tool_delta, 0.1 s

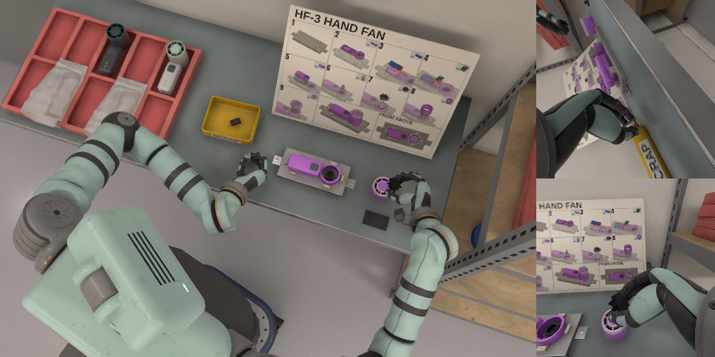R 268 1160 343, -55 69 47, 65 1 76, 30, tips 13 16 105, 17 59 105, 3 59 105. L -71 1232 430, -20 50 84, -97 0 -24, 11, tips 12 -28 104, 18 -50 105, 3 -51 105. Base. Camera 1263, -2 95 30, 100 2 0

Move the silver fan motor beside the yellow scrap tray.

R500500500500500500485t501513498i499491498m501496499 L505500501500492500489t501487496i499508497m500505498 B500500500
